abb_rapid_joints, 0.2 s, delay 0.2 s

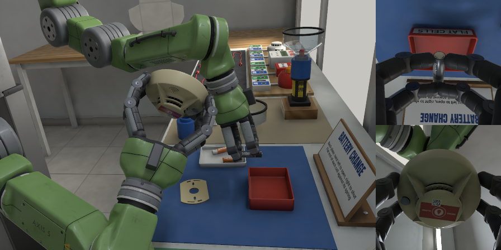R joints 14 24 -2 59 -105 132 -19, 537 -100 283, 4 82 57, -87 -25 42, 84, tips 20 -49 147, 18 51 146, -18 51 147, -18 -50 147. L joints -19 7 57 39 25 -106 -25, 622 45 107, 29 5 -96, -22 98 -1, 8, tips 18 13 131, 18 -12 131, -18 -6 130, -18 6 130. Torso joints 740. Base. Camera 747 -548 465, -36 83 -43, 93 36 -9
T_ROB_R: MoveAbsJ [13.6,23.5,-1.5,58.6,-104.6,131.9,-19.3], vmax, fine, tool0;
T_ROB_R: g_MoveTo 83.6;
T_ROB_R: Set_thumb [20.2,-48.8,146.9];
T_ROB_R: Set_index [18.4,50.8,146.4];
T_ROB_R: Set_middle [-18.4,51.4,146.6];
T_ROB_R: Set_ring [-18.4,-50.2,146.7];
T_ROB_L: MoveAbsJ [-19.4,7.4,56.8,38.7,25.5,-106.4,-25.0], vmax, fine, tool0;
T_ROB_L: g_MoveTo 8.1;
T_ROB_L: Set_thumb [18.4,12.6,131.0];
T_ROB_L: Set_index [18.4,-11.6,131.5];
T_ROB_L: Set_middle [-18.4,-6.0,129.7];
T_ROB_L: Set_ring [-18.4,5.7,129.7];
Set_torso [739.5];
Set_base [0.0,0.0,0.0];

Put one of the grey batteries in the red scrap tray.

T_ROB_R: MoveAbsJ [13.9,23.7,-2.9,60.3,-104.3,130.9,-49.2], vmax, fine, tool0;
T_ROB_R: g_MoveTo 68.7;
T_ROB_R: Set_thumb [19.2,-16.1,141.6];
T_ROB_R: Set_index [17.4,-4.2,131.4];
T_ROB_R: Set_middle [-19.4,-4.9,131.1];
T_ROB_R: Set_ring [-19.4,1.8,132.8];
T_ROB_L: MoveAbsJ [-19.9,7.6,56.1,38.7,24.0,-105.5,-24.8], vmax, fine, tool0;
T_ROB_L: g_MoveTo 0.0;
T_ROB_L: Set_thumb [18.4,5.5,127.1];
T_ROB_L: Set_index [18.4,0.6,124.5];
T_ROB_L: Set_middle [-18.4,2.5,124.6];
T_ROB_L: Set_ring [-18.4,-2.8,124.6];
